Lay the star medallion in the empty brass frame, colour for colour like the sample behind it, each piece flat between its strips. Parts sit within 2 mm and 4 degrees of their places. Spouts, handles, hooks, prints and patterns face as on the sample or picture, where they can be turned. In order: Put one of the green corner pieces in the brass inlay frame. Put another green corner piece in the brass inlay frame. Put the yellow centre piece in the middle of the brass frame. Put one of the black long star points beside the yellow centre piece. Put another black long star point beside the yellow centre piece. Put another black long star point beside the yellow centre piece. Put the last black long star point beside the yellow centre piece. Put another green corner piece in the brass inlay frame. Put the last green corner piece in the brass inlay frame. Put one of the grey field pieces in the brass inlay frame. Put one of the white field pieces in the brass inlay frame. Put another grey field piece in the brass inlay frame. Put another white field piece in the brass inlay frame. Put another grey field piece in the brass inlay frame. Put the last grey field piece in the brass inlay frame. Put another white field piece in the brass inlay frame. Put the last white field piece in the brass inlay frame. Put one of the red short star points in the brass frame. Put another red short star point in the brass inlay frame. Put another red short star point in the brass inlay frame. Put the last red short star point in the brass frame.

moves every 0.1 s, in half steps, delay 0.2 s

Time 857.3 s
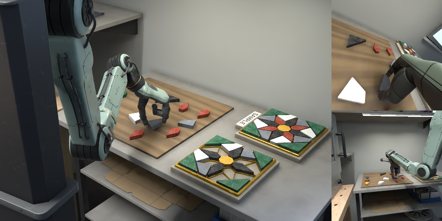C527 R491689601500600500597500523031t519520649i519589650m508552579r487550571e448657509

R537460456500512500500
R553476437500516500500m500501498r500501499
R563488426500520500500
R568494421498522500500
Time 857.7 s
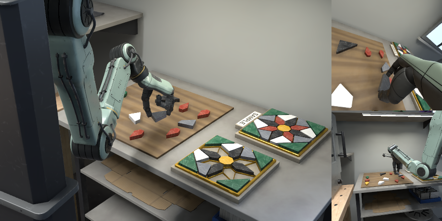C527 R499679592500600501599500515032t519520649i519589650m508553577r487551568e450657507

R567498423498520500500
R567500423498520500500
R565500423498520498500
R566500421498520498500
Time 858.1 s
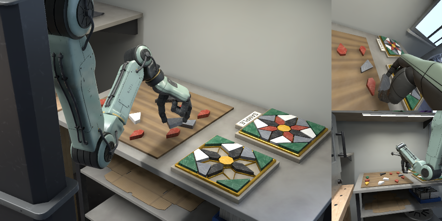C527 R514678575499600500600501499032t519520649i519589650m508554575r487551568e452658500

R567500423500522498500
R567500423500522498500
R568502421498520500500
R568502421498520500500
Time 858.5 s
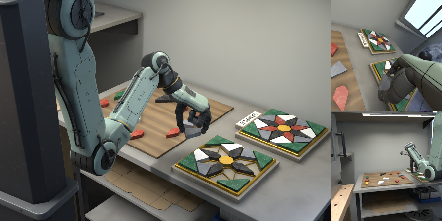C527 R529678558500600501599501483032t519520649i519589650m508554575r487551568e453659496

R567504423498520498500
R565510423498520498500
R565514423498522498500
R562518428498520500500
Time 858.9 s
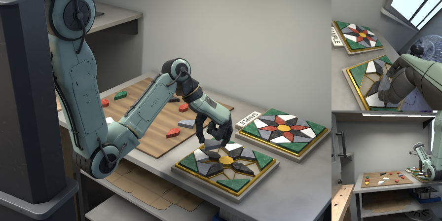C527 R542679542499600501596501471032t519520649i519589650m508554575r487551568e456659494

R557520435498518500500
R547520446498514498500
R538516458498510498500
R523512474498508498500
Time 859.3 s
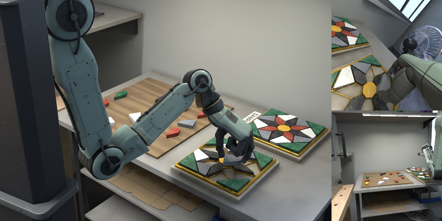C527 R555683527499600501590501457032t519520649i519589650m508554575r487551568e459658493

R513508486
R505506495
hold
hold
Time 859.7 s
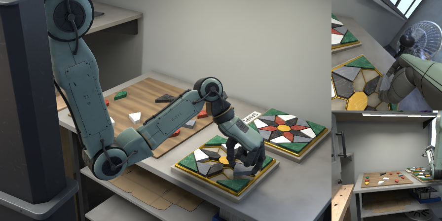C527 R560685522500600500588500453032t519520649i519589650m508554575r487551568e460658493

R500498500500502500500
hold
hold
hold
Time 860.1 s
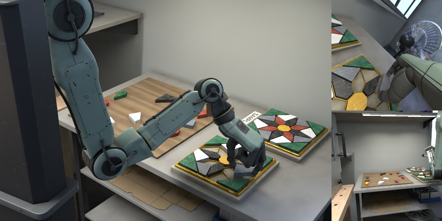C527 R560685522500600500588500452032t519520649i519589650m508554575r487551568e461658493

R500506500
R502512500
R502514500
R500514500
R500512500
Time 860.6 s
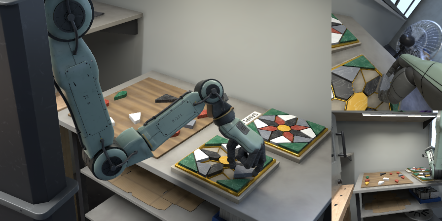C527 R560688522500600500588500452032t519520649i519589650m508554575r487551568e460658493

R500508500
hold
hold
hold
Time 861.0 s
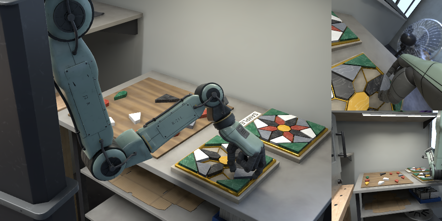C527 R560690522500600500588500452032t519520649i519589650m508554575r487551568e460658492

R500500500t501506499i501495499
Rt500501500i500499500
Rt500499500i500501500
hold
Rt500499500i500501500
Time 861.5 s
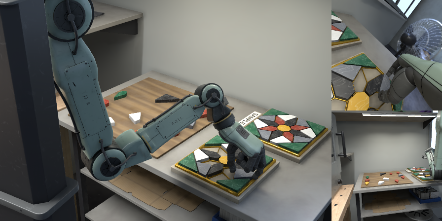C527 R560690522500600500588500452034t519519649i519591650m508554575r487551568e460658492

Rt500499500i500501500
Rt500495500i500505500m500499503r500499503
Rt500493500i500508500m500498508r500499506
Rt500495500m500498509r500499506
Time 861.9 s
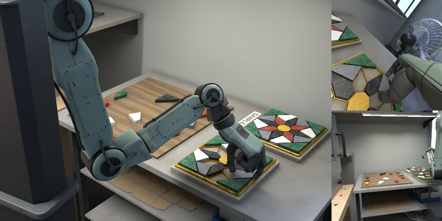C527 R560690522500600500588500452036t519518649i519593650m508554576r487551568e460658492

Rm500499508r500499507
Rm499501506r500499506
Rm499501505r500499505
hold
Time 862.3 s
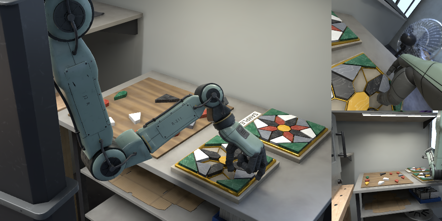C527 R560690522500600500588500452043t519513649i519599650m508552586r487549577e460658492

R500498500
R500492500
R500482500
R498470502
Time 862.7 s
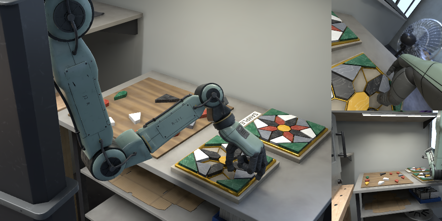C527 R560689522500600500588500452044t519513649i519599650m507552589r487549579e460658492

R495460507
R490458522
R480464541502500498500
R470472562
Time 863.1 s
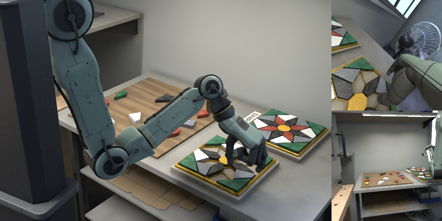C527 R559681524500600500588500452044t519513649i519599650m507552589r487549579e462658494

R461484576504500499500
R457494586506500499500
R457498588504500499500
R457500588504500499500
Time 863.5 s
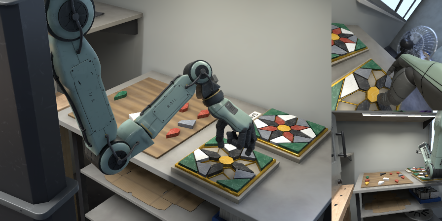C527 R551677540502600503588500452044t519513649i519599650m507552589r487549579e462657499

R457500588506500499500
R457500590506500499500
R457500588507500497500
R457502588507500497500
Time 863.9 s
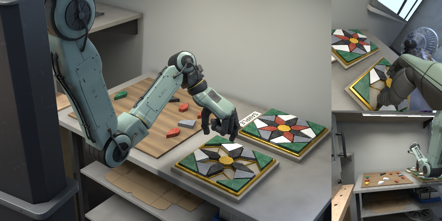C527 R541677560504600507588500452044t519513649i519599650m507552589r487549579e462656506

R457504588506500499500
R457510588506500499500
R457518586506500499500
R458526584504500499500
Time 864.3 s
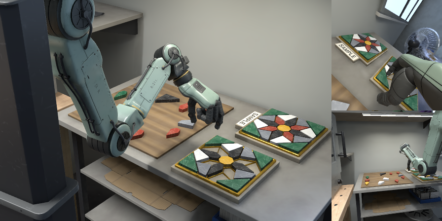C527 R530679582507599511587500451044t519513649i519599650m507552589r487549579e461654515

R461528580504500499500
R467528569506500499500
R474526552
R481520537504500499500
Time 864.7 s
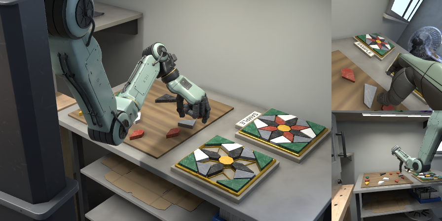C527 R523684597508599513587500451044t519513649i519599650m507552589r487549579e459651523

R488514522
R496508511
R499504504
hold
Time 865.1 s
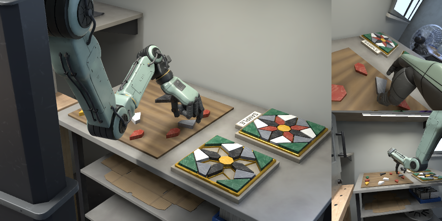C527 R520688603509598515587500451044t519513649i519599650m507552589r487549579e459650526

hold
R500500500
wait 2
R500512500t500502500i500498500
R500524500t500505500i500495500
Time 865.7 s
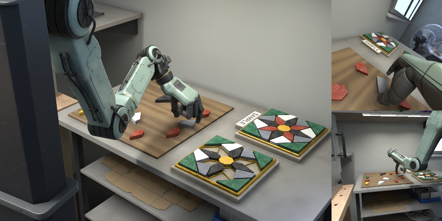C527 R520688603508598515587500451044t519513649i519599650m507552589r487549579e459650526

R500524500
R500518500t500505500i500495500
R500510500t500504500i500495500
Rt500504500i500495500
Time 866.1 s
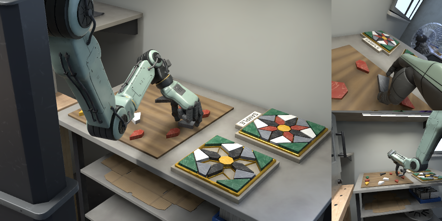C527 R520693603508598515587500451036t519518649i519594650m507552589r487549579e458650526

R500500500t500504500i500495500
Ri500495500
Ri501496500
Rt501506499i501493499m500500497r500500498
Rt501510498i501490498m501500496r500500496
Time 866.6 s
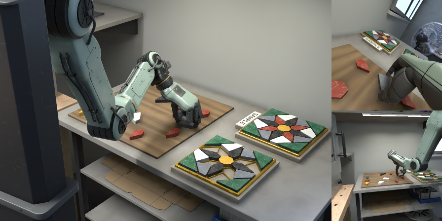C527 R520693603508598515587500451032t519520649i519591650m507552589r487549579e458650525

hold
Rt501511499i501489499m500500496r500500497
Rm500500496r500500497
R500496500m500500496r500500497
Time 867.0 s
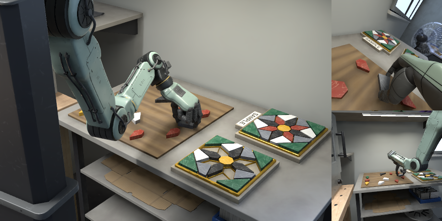C527 R520693603508598515587500451031t519521648i519589650m508552585r487549575e458650525

R500486500m500500496r500500497
R500472500m500500496r500501497
R501456494
R505448487m500501497r500501497
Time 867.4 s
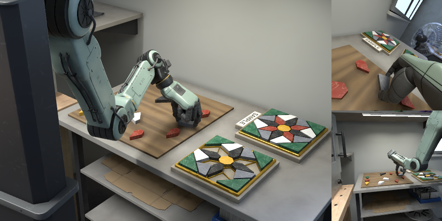C527 R520689603508598515587500451031t519521649i519589650m508552579r487549571e459650526

R513452466
R521462443m500501498r500501498
R529478422
R535492411500498500500r500501499
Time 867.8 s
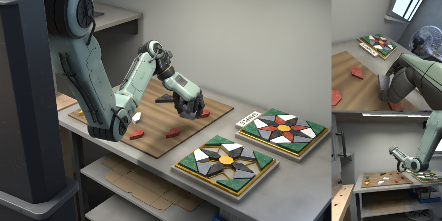C527 R523680596508598515587500451031t519521649i519589650m508553576r487550569e459651522

R536504405
R534512405
R533518411
R529522420
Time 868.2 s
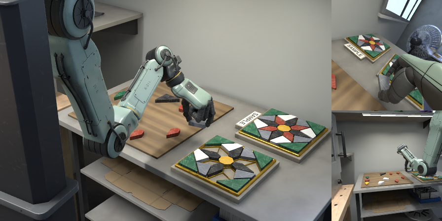C527 R531680575508598516588501452031t519521649i519589650m508554576r487551568e458656508

R525520433
R518516448
R512510468
R507508483
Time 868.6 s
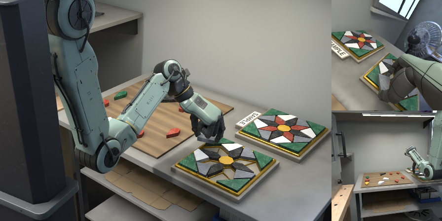C527 R536684560508598516588501452031t519521649i519589650m508554576r487551568e454659498

R503504493
R501502496498500500500
hold
hold
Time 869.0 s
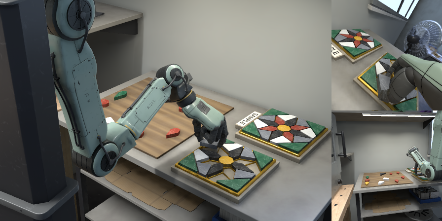C527 R537685558508598515588500452031t519521649i519589650m508554576r487551568e454659496

hold
R500506500500498500500
R498512500
R498514500
R500514500
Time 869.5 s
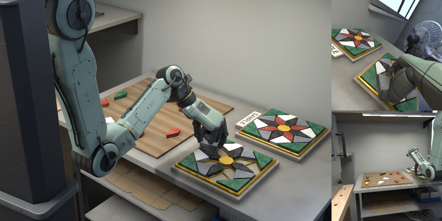C527 R537687557508599515588500453031t519521649i519589650m508554576r487551568e453659496

R500512500
R500508500
R500504500
hold
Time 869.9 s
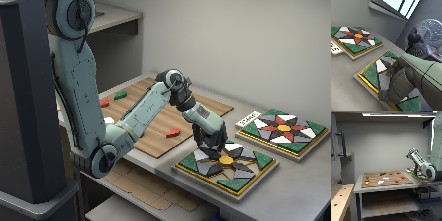C527 R537690557508599515588500453031t519521649i519589650m508554576r487551568e453659495

hold
Rt501508499i501492499
Rt500503500i500497500
Rt500499500i500501500
hold
Rt500499500i500501500
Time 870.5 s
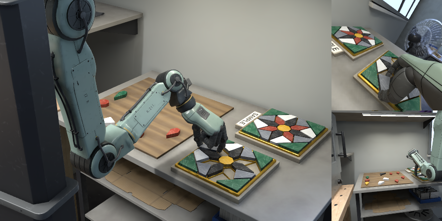C527 R537690557508599515588500453033t519520649i519590651m508554576r487551568e453659495

Rt500499500i500501500
Rt500497500i500503500
Rt500494500i500507500m500499504r500499503
Rt500494500i500507500m500498508r500498507
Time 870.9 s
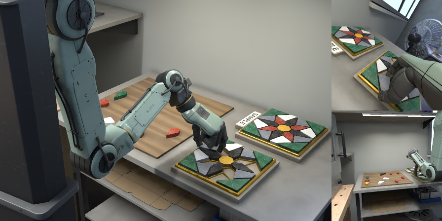C527 R537690557508599515588500453035t519519649i519592650m508554576r487551568e453659495

Rm500498509r500497508
Rm500500507r500498507
Rm500501506r500499505
hold
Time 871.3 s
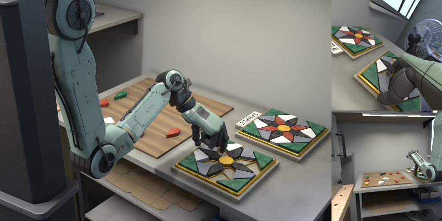C527 R537690557508599515588500453043t519513649i519599650m508551584r487548575e453659495

Rr500500502
R500496500t500501500m500500501
R500486500
R500476502
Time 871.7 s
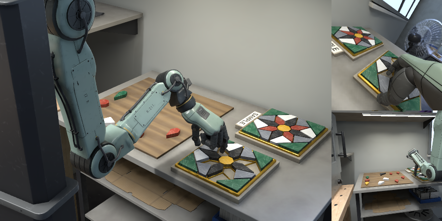C527 R537690557508599515588500453044t519512649i519599650m508552589r487548579e453659495

R495464503500498500500
R487456506500496500500
R468460516498488500500
R450468529498482502500
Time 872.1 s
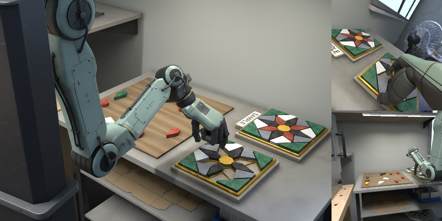C527 R536683558508598515589500454043t519513649i519599650m508552589r487548579e454659496

R430480538495476503500
R416488545495470503500
R412496548496468501500
R411500550496466501500
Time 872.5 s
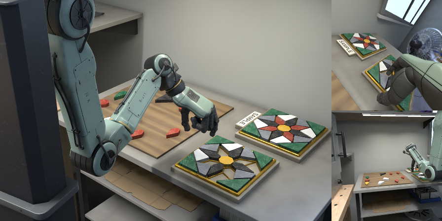C527 R523677565505599514595499468043t519513649i519599650m508552589r487548579e451659496

R411500550495466503500
R412500548497468504500
R409502550497468504500
R411502550495468503500
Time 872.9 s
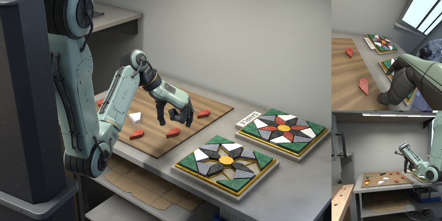C527 R504676575502599511600499492043t519513649i519599650m508552589r487548579e447659495

R411500550496466501500
R409500550496466501500
R409504550496468501500
R411508550496468501500
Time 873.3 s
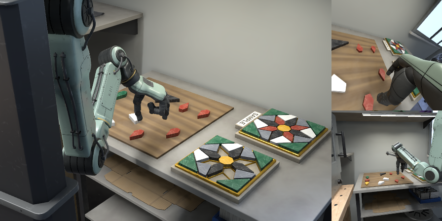C527 R484677586500600507599499517043t519513649i519599650m508552589r487548579e445659497

R411514552496468501500
R411522550496468499500
R416528547498468500500
R423530542498472500500
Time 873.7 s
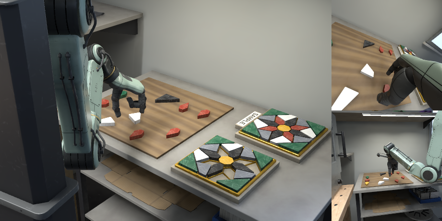C527 R464679597499600503592500540043t519513649i519599650m508552589r487548579e442658502

R436530535498478500500
R450526527498482502500
R468518518500488502500
R484512511502492502500
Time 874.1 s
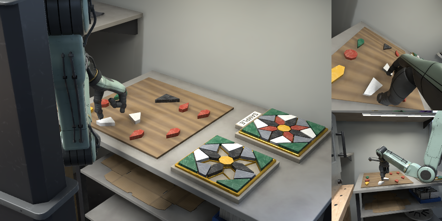C527 R447686605501600500581500558043t519513649i519599650m508552589r487548579e440658505

R493508505
R498502500500500500500
hold
hold
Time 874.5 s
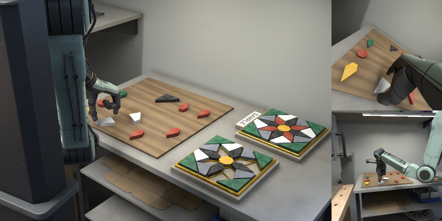C527 R445688607500600500579500561043t519513649i519599650m508552589r487548579e439658505

hold
R500514500t500503500i500498500
R498526500t500505500i500496500
R498526500
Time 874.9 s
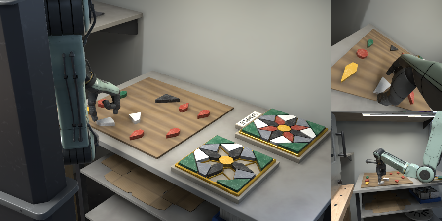C527 R445690607500600500579500561042t519514649i519598650m508552589r487548579e440658505

R500518500t500504500i500496500
R500510500t500504500i500494500
Rt500504500
Rt500504500i500494500
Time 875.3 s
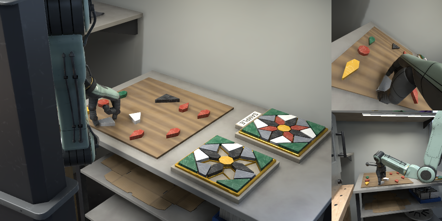C527 R444693607500600500579500561034t519519649i519592651m508552589r487548579e440658504

Rt500501499i500497499
Rt501504499i501493499m500500499r500501499
Rt501509498i501490498m500500496r500500496
Rt501511499i501490499
